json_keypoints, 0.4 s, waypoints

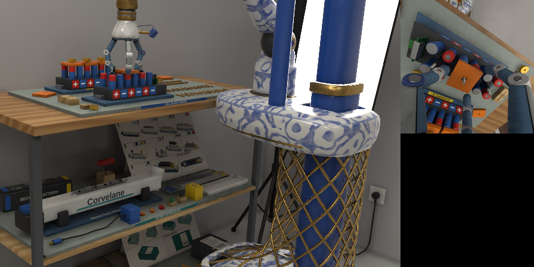R 379 370 975, -1 2 -100, -1 100 2, 76, tips 0 -46 146, 40 22 146, -40 22 147. Base. Camera -918 1400 1186, 66 -71 -24, -72 -69 5
{"arm": {"points": [380.3, 368.3, 1095.4, 378.9, 322.4, 974.6, 378.3, 418.0, 976.2], "thumb": [0.0, -45.7, 146.4], "index": [40.1, 22.3, 146.4], "middle": [-39.9, 22.5, 146.7]}, "base": [0.0, 0.0, 0.000]}

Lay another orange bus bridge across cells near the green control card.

{"arm": {"points": [383.0, 365.5, 1124.6, 381.2, 319.7, 1003.9, 381.4, 415.1, 1005.4], "thumb": [0.0, -46.0, 146.4], "index": [39.3, 22.6, 146.4], "middle": [-39.1, 22.8, 146.7]}, "base": [-0.1, 0.1, 0.000]}
